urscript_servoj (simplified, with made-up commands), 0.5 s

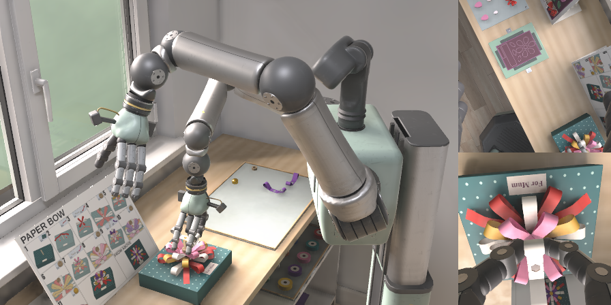R joints 106 38 -113 122 -70 2 109, 441 -152 158, 3 5 -100, 44 89 6, 10, tips 0 -15 145, 23 87 140, 0 12 146, -23 86 140. L joints 155 14 -132 86 -79 37 -94, 589 197 550, 37 23 -90, 52 -85 0, 126, tips 0 76 145, 23 -74 147, 0 -74 147, -23 -74 147. Torso joints 730. Base. Camera 339 1317 1167, 0 -89 -45, -100 0 -1
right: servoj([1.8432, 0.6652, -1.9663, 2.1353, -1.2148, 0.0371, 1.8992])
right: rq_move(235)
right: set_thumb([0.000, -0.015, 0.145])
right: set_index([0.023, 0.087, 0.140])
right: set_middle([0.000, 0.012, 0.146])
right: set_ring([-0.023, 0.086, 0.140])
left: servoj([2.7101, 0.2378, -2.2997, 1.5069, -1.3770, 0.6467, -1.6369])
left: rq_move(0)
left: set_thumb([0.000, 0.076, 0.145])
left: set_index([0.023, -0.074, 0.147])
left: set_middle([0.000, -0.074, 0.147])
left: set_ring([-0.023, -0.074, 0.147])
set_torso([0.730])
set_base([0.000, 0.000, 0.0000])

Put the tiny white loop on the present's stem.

right: servoj([1.8148, 0.6743, -1.9770, 2.1135, -1.1958, 0.0270, 1.8595])
right: rq_move(255)
right: set_thumb([0.000, -0.012, 0.144])
right: set_index([0.023, 0.088, 0.140])
right: set_middle([0.000, 0.006, 0.144])
set_base([0.000, 0.000, -0.0003])
